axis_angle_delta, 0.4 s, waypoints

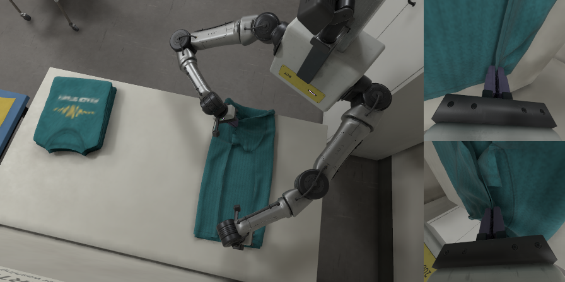R 326 -122 44, -32 56 -77, 44 -63 -64, 3. L 668 235 25, -25 43 -87, -46 73 50, 3. Base. Camera 779 96 1138, -27 -20 -94, -67 74 3

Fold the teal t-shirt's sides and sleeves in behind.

right position: -0.2 -0.4 -0.2; rotation: -0.03 1.00 -0.03 0.5; gripper: 1.8
left position: 0.4 0.1 0.0; rotation: -0.86 -0.29 -0.42 0.4; gripper: 1.8
base: 0.0 0.0 0.0
